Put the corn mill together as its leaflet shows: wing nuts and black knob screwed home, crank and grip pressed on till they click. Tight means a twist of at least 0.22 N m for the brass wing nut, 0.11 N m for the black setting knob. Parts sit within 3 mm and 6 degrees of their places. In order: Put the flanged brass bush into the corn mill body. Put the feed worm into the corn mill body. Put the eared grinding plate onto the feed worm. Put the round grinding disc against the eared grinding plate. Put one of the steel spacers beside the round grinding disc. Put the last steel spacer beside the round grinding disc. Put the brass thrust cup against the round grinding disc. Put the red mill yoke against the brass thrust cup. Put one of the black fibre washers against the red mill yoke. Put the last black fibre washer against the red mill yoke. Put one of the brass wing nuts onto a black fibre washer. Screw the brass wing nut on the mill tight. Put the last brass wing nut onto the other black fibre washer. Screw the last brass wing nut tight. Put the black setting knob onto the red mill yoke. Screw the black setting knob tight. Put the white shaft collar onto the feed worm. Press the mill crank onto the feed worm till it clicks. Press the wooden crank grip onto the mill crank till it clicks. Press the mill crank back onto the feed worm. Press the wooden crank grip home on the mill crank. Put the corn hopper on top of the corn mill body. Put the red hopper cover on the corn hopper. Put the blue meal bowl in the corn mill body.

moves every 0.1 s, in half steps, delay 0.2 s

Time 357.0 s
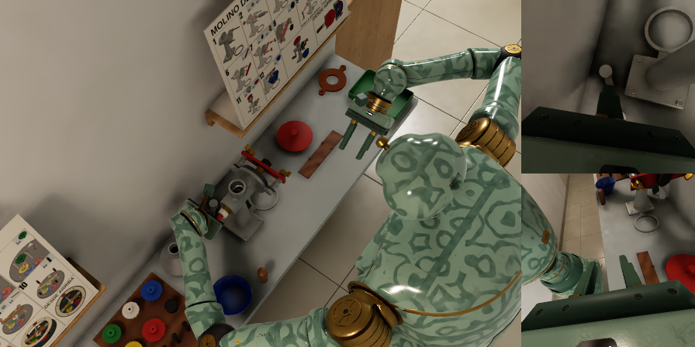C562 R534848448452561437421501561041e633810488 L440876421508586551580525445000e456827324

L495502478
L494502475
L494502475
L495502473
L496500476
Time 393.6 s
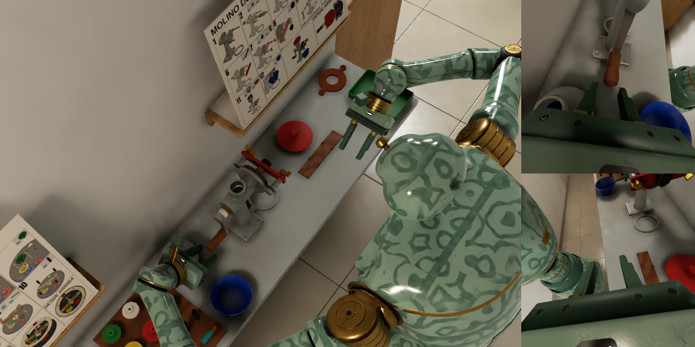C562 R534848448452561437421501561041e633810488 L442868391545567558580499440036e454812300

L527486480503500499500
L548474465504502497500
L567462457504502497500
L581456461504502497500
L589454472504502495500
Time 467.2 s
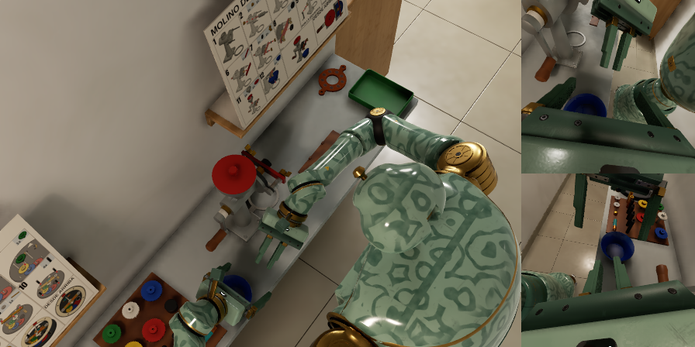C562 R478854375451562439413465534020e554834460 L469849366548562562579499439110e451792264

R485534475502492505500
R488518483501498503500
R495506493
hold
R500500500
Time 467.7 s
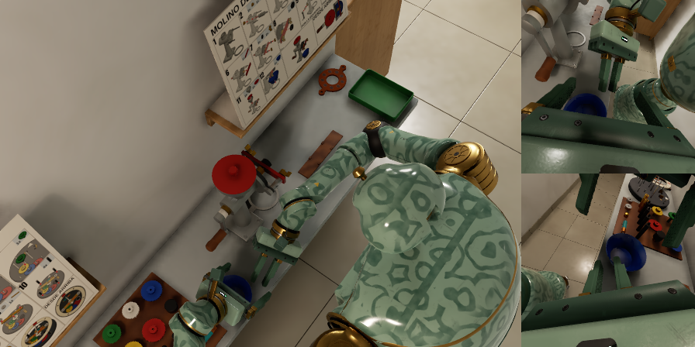C562 R474864368453559434413458524020e553840455 L469849366548562562579499439110e451792264

hold
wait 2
R497504492
R493510483
R488518474
R483526470
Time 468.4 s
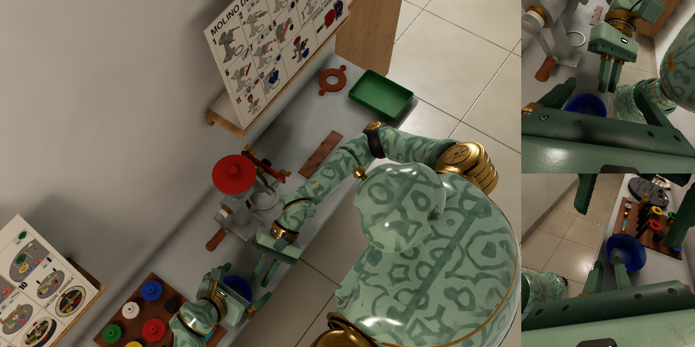C562 R474865367453559434413458524020e552841453 L469849366548562562579499439110e451792264

R483528467
R481524471
R484518479500500500500
R491510487
R498504495
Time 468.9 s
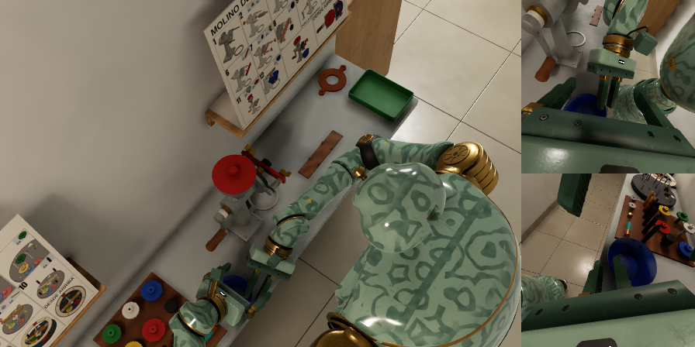C562 R469871360453559434413458524020e548844446 L469849366548562562579499439110e451792264

hold
R500500500
R500500500500500500480
hold
hold
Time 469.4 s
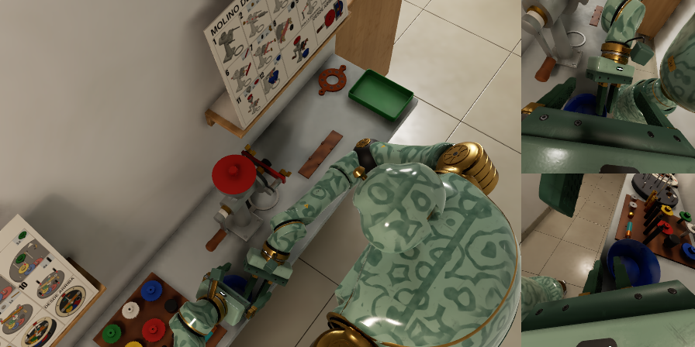C562 R468873358453559434413458524020e547844445 L469849366548562562579499439110e451792264

hold
hold
hold
R502482501
R508464506
R525464530500498500500
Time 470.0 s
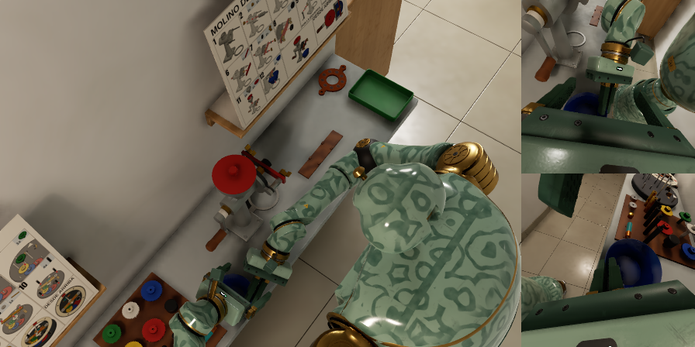C562 R468873358453559434413458524005e547844445 L469849366548562562579499439110e451792264

R546476556500496500500
R563488572500494500500
R568494579501494498500
R571496583501494498500
R569496582501494498500
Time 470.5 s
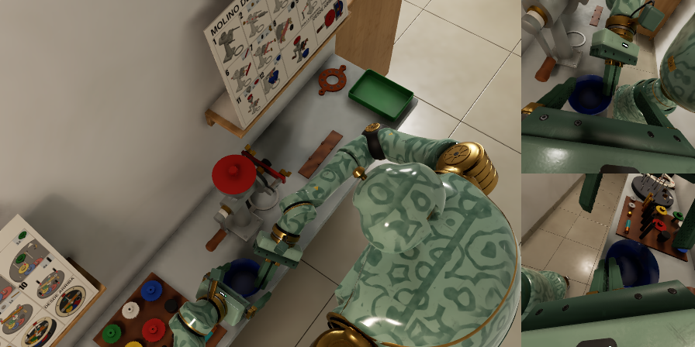C562 R479866371455559433412458522005e559839459 L469849366548562562579499439110e451792264

R570496585500494500500
R570498585498494499500
R573498584499494497500
R571498583501494498500
R568498584501492498500
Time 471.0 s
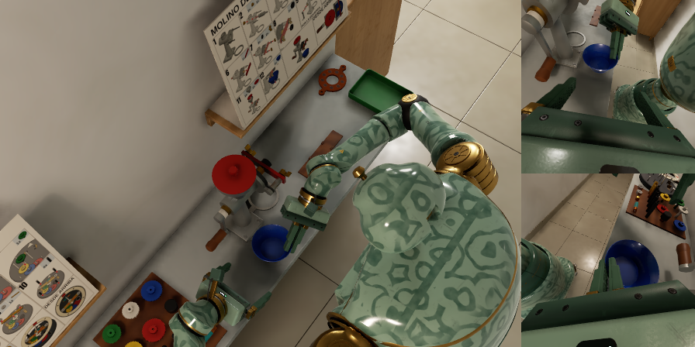C562 R497866394459560431410460518005e583830473 L469849366548562562579499439110e451792264

R562498583501492498500
R538500583502490496500
R511504579503486495500
R481504575501482494500
R463504571501482494500
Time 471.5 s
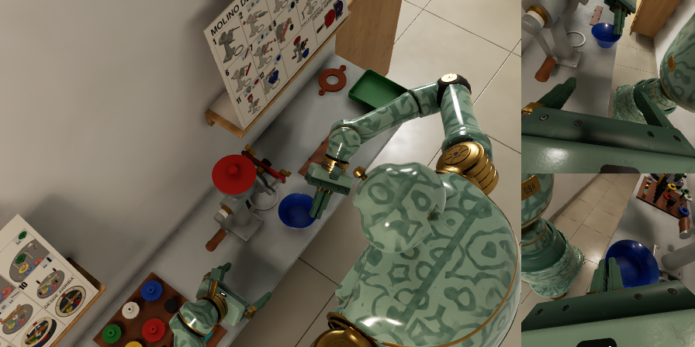C562 R511866416466562429408462511005e598821477 L469849366548562562579499439110e451792264

R459506558502484496500
R462506542501488498500
R474504525501494498500
R488502512503498499500
hold
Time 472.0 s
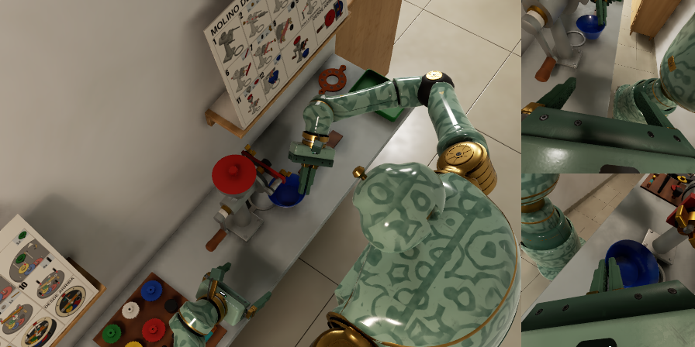C562 R503867431479563426406466498005e586820477 L469849366548562562579499439110e451792264

hold
hold
R490500502499500502500
R479500503498500504500
R465500503499500506500
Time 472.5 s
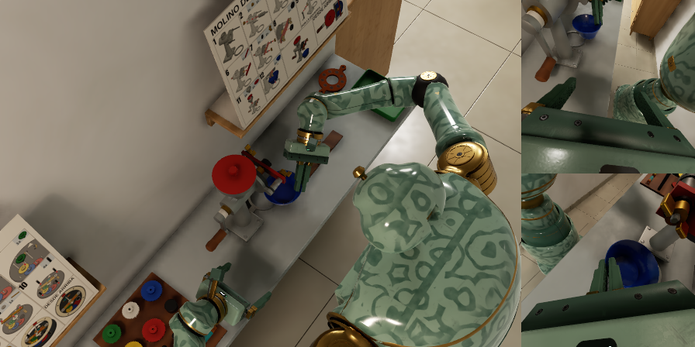C562 R501868433480564426406466497005e584820477 L469849366548562562579499439110e451792264

R458500504501500507500
R461502503501500507500
R465504503499500506500
R479508503500500504500
R493510501
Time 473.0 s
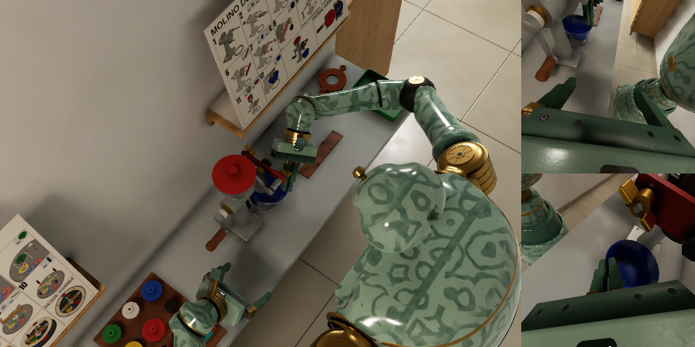C562 R491869434477563426408462496005e577822476 L469849366548562562579499439110e451792264

R502510501
R503508499
hold
hold
hold
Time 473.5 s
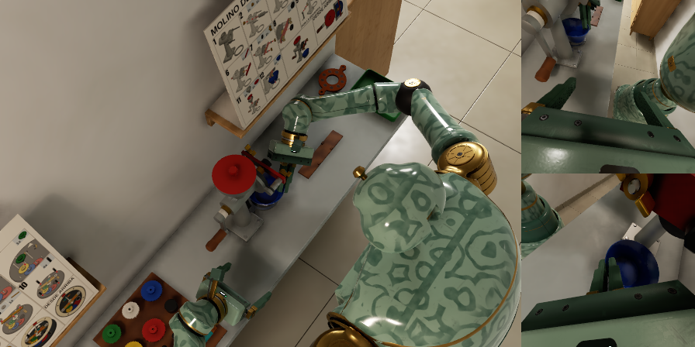C562 R490871434476563426408460496005e574823475 L469849366548562562579499439110e451792264

R500502500
R500504500
R501508498
R501508498
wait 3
R501504498499500497512
hold
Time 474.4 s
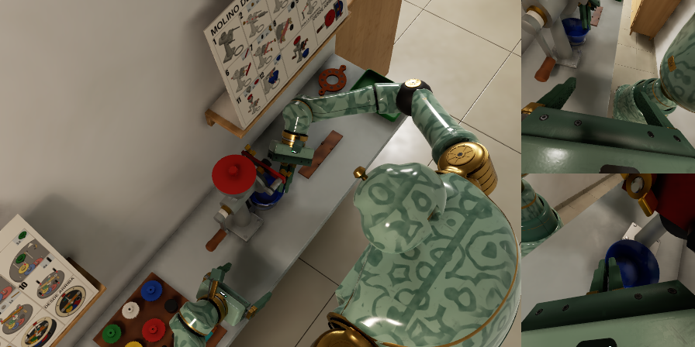C562 R490871434475563426409460496005e575824475 L469849366548562562579499439110e451792264

hold
hold
R502498501
R503494508
R505488513
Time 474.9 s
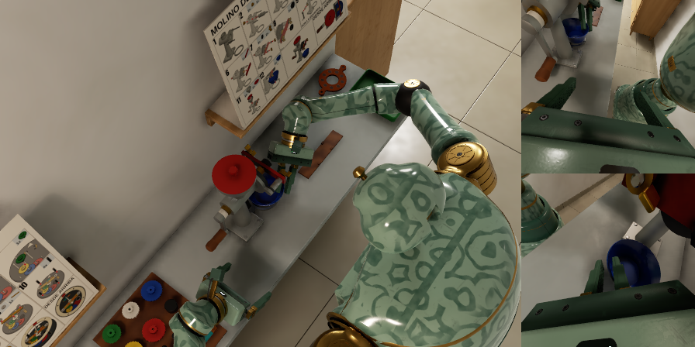C562 R490872434476563426408461496017e574824474 L469849366548562562579499439110e451792264

R508478524
R511470532
R510474529
R507484517
R505492509
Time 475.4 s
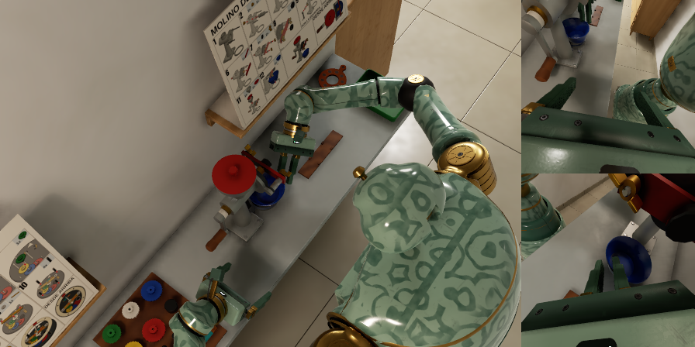C562 R492867440476563426408461496017e576820476 L469849366548562562579499439110e451792264

hold
hold
hold
R509486518496504505500
R517478535490506506503
R511490519
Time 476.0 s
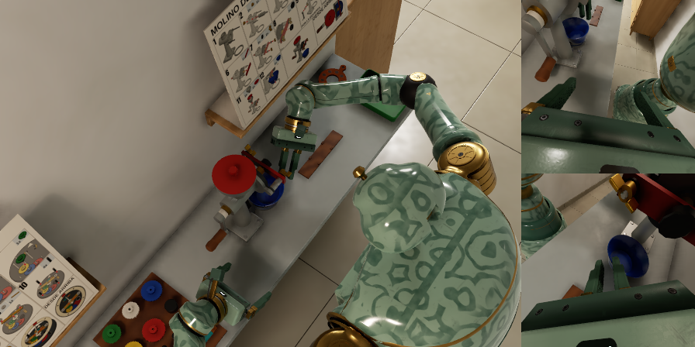C562 R492866441476563426408461496017e577820477 L469849366548562562579499439110e451792264

R500508491497502501500
R494510484
R495506491
R499502497
hold
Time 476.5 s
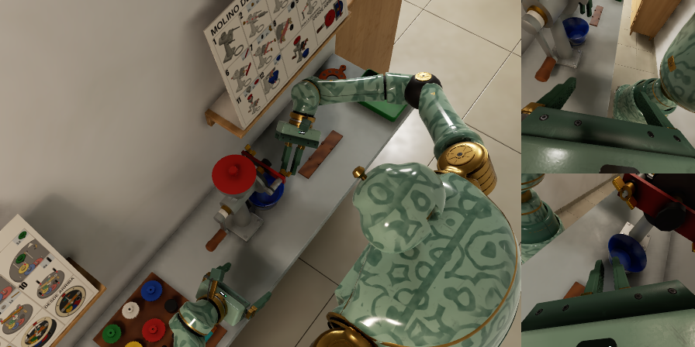C562 R493865444472558424409458501020e580821477 L469849366548562562579499439110e451792264

hold
hold
R511494496500506496500
R520488494497512492500
R534480490495518487500
R545476486494524484500
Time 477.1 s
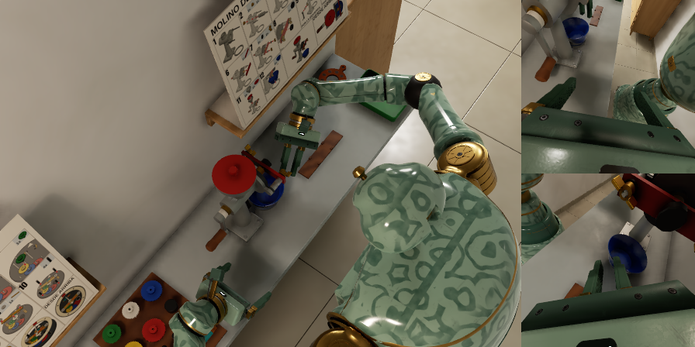C562 R494865443471559424409459503020e581820477 L469849366548562562579499439110e451792264

R550472484493528481500
R550472484492530480500
R550472484492530480500
R550472484489528481500
R551470487488528483500
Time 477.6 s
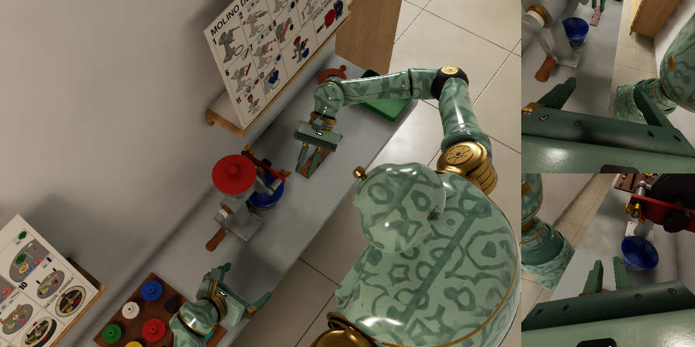C562 R505858440463560429407474526020e597816478 L469849366548562562579499439110e451792264

R551472487489528481500
R549474486491528482500
R545474486492526485500
R532482489492520489500
R520490492495512493500
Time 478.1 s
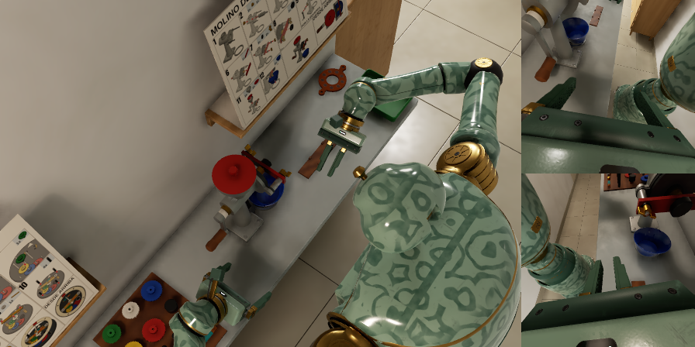C562 R518851436455561435415493552020e615807477 L469849366548562562579499439110e451792264

R510494498497504496500
R504496500499502497500
hold
hold
hold
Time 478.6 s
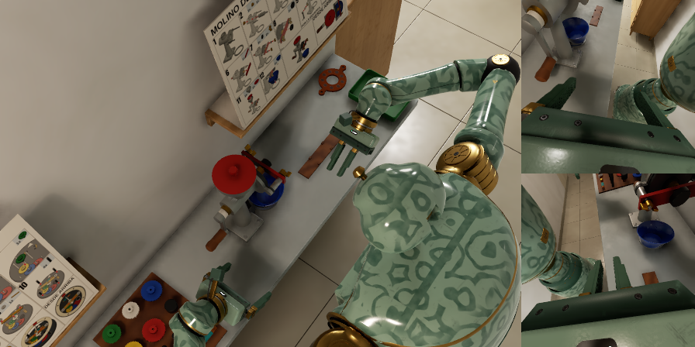C562 R524848435452562438421501562020e622803475 L469849366548562562579499439110e451792264

R491506500503496504500
R478512500506492505500
R459522502509486509500
R444528506514480511500
R436534505516476512500e423538516
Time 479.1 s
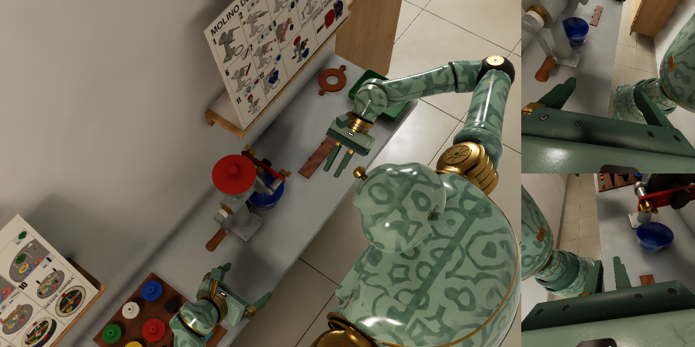C562 R519851435453562437418495557020e616807476 L469849366548562562579499439110e451792264

R432536503515476514500e419534512
R431536505515478514500
R434534504515478514500
R445530503514480513500
R456524503513486511500
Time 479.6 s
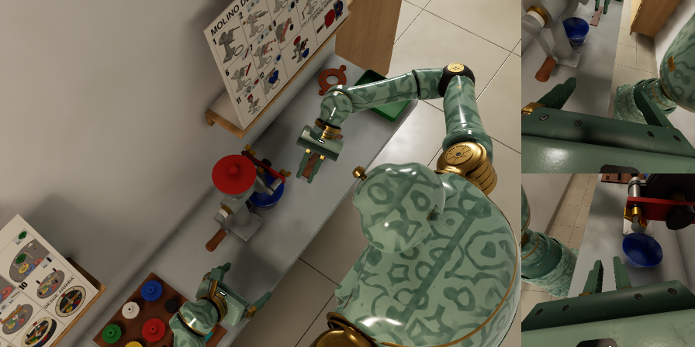C562 R502859436459565436410479537020e599815479 L469849366548562562579499439110e451792264

R470514503508492506500
R484508501505494504500
R494504499
R497502501
hold
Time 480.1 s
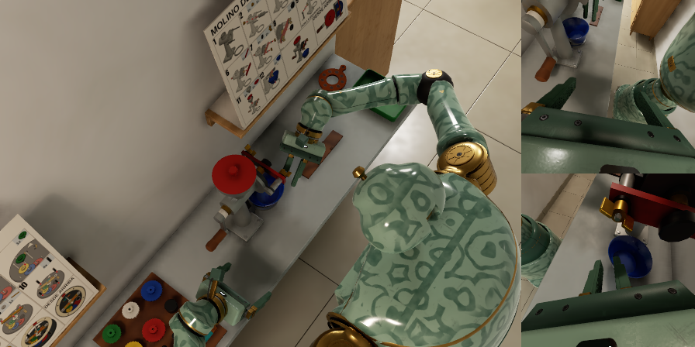C562 R493864436461567437408470525020e587819478 L469849366548562562579499439110e451792264

hold
hold
R495506491
R490514484499498497500
R485520480
R483522476
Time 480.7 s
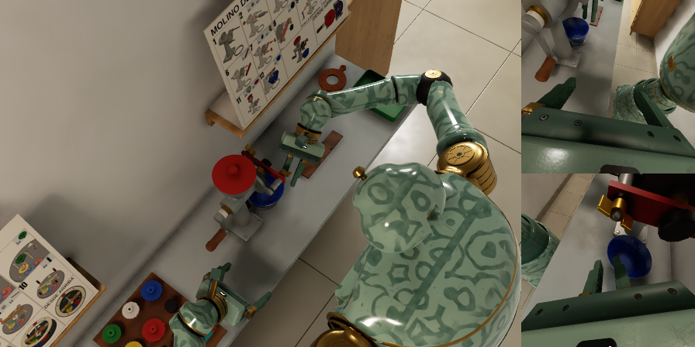C562 R493865436461567437408470525020e586820478 L469849366548562562579499439110e451792264

R487520481
R494510490
R500504496
hold
hold
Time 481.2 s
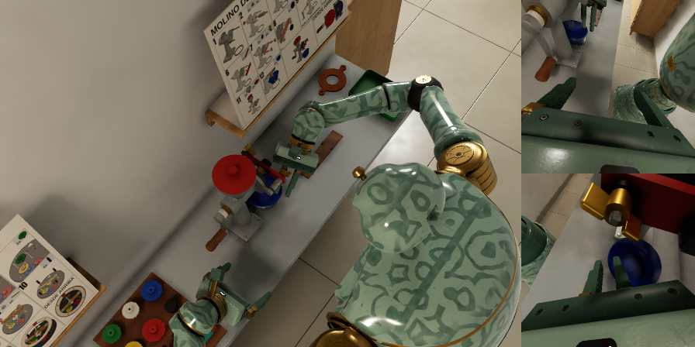C562 R489870431463567436407472524020e581823476 L469849366548562562579499439110e451792264

R500498500500500500480
hold
hold
hold
hold
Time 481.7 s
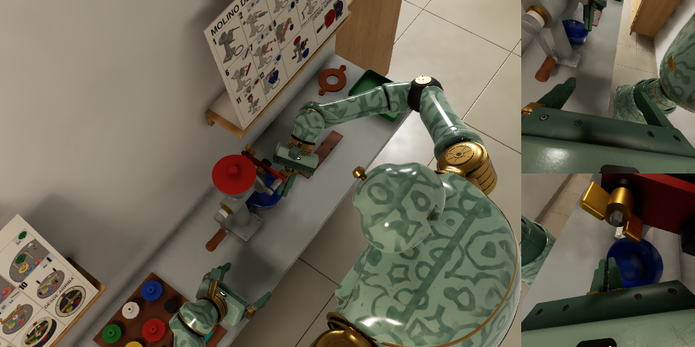C562 R489870431462567436407471524004e581823476 L469849366548562562579499439110e451792264

hold
R501496498503500499500
R497490496505500498500
R494490495508500497500
R491494496509500495500
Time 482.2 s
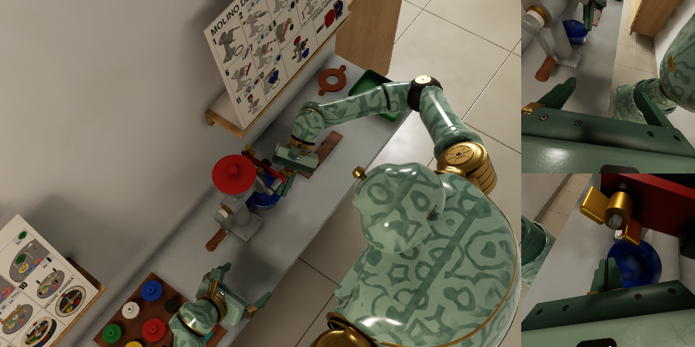C562 R489870431463568437407471524003e581823476 L469849366548562562579499439110e451792264

R493496497508500497500
hold
hold
hold
hold
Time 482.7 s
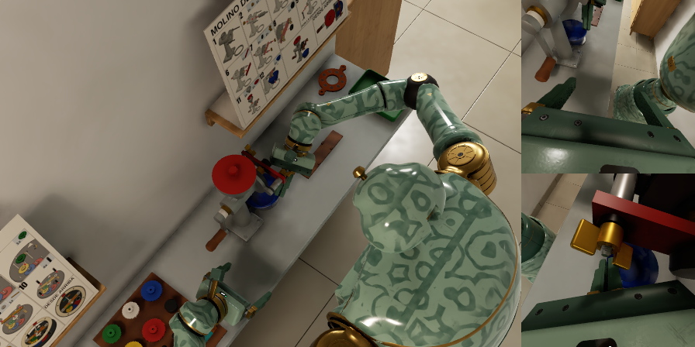C562 R488868430464572441407472522003e578820477 L469849366548562562579499439110e451792264

R500504500
R501508498
R503510499
R500510500
R500508500
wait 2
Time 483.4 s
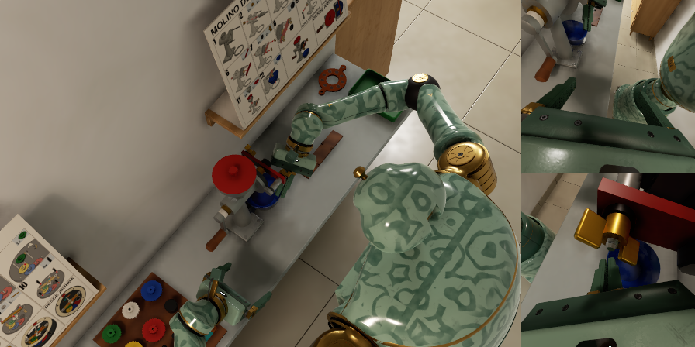C562 R488870431464572441407471522003e579821476 L469849366548562562579499439110e451792264

hold
R498504499501500498514
hold
hold
hold
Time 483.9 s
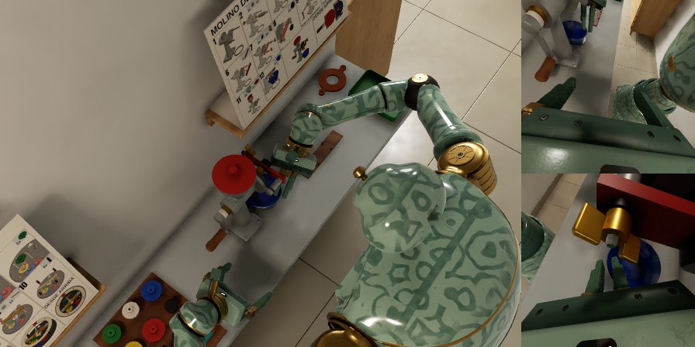C562 R488870430464572441407472522017e579821476 L469849366548562562579499439110e451792264

R505494503
R512490508
R521482517
R531474524
R531476524
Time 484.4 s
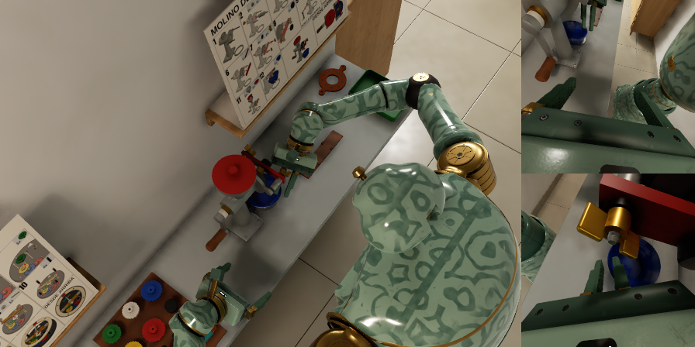C562 R489869432464573441407472522017e580821477 L469849366548562562579499439110e451792264

R523482518
R513490511
R506496505
hold
hold
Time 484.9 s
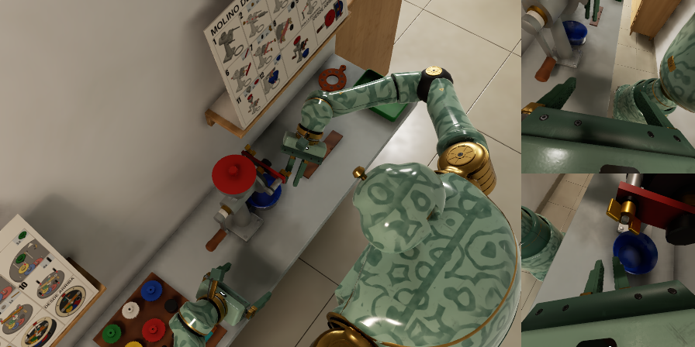C562 R495865437464572441407472522017e587817479 L469849366548562562579499439110e451792264

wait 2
R512494499498504499500
R526488501495508497500
R547480503489512495500
R565474503486518491504
R571468501483522490500
